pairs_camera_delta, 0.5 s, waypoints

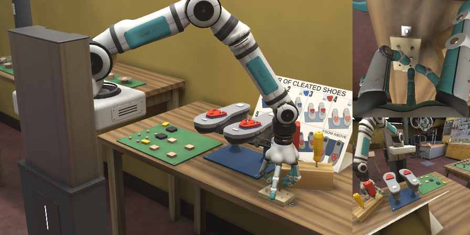R 340 217 1612, 1 94 35, 100 2 -8, 17, tips 0 -17 132, 112 -36 130, 10 14 132, -10 13 132, -112 -37 129. Base. Camera 809, -2 -94 -35

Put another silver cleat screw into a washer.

position x=+1 y=+22 z=+8 rotation rx=+0.0 ry=+0.0 rz=-0.1 grip=-1 thumb thumb_x=+0 thumb_y=+0 thumb_z=+0 index index_x=+1 index_y=+0 index_z=-1 middle middle_x=+0 middle_y=+0 middle_z=+0 ring ring_x=+0 ring_y=+0 ring_z=+0 little little_x=+0 little_y=+0 little_z=+0
